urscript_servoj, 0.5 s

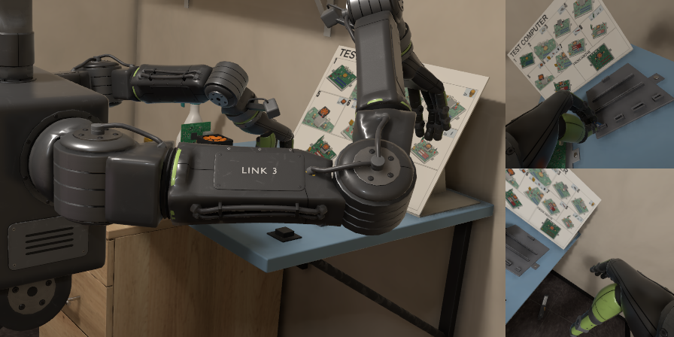R joints 91 43 -50 94 -116 104 -141, 539 -242 993, 0 0 -100, 100 0 0, 96, tips 15 -12 123, 21 106 124, 4 106 125, -13 107 122, -28 104 102. L joints 87 28 -80 100 48 -86 72, 567 74 831, 10 1 -100, -99 -5 -10, 0, tips 15 -41 124, 23 -54 125, 6 -53 126, -10 -41 58, -21 -40 53. Torso joints 226. Base. Camera -340 -974 1253, 60 74 -28, 79 -61 7
servoj([1.5804, 0.7473, -0.8725, 1.6475, -2.0162, 1.8140, -2.4590]) # right
rq_move(0) # right
set_thumb([0.015, -0.012, 0.123]) # right
set_index([0.021, 0.106, 0.124]) # right
set_middle([0.004, 0.106, 0.125]) # right
set_ring([-0.013, 0.107, 0.122]) # right
set_little([-0.028, 0.104, 0.102]) # right
servoj([1.5142, 0.4861, -1.3956, 1.7373, 0.8296, -1.5040, 1.2650]) # left
rq_move(255) # left
set_thumb([0.015, -0.041, 0.124]) # left
set_index([0.023, -0.054, 0.125]) # left
set_middle([0.006, -0.053, 0.126]) # left
set_ring([-0.010, -0.041, 0.058]) # left
set_little([-0.021, -0.040, 0.053]) # left
set_torso([0.226])
set_base([0.000, 0.000, 0.0000])

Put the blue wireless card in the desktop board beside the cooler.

servoj([1.5750, 0.7500, -0.8731, 1.6521, -2.0174, 1.8103, -2.4571]) # right
servoj([1.5688, 0.3785, -1.3910, 1.6017, 0.8130, -1.8408, 1.5885]) # left
set_thumb([0.017, -0.059, 0.117]) # left
set_index([0.022, -0.047, 0.123]) # left
set_middle([0.005, -0.043, 0.121]) # left
set_ring([-0.010, -0.042, 0.056]) # left
set_little([-0.021, -0.041, 0.052]) # left
set_torso([0.228])
set_base([0.000, 0.000, 0.0002])
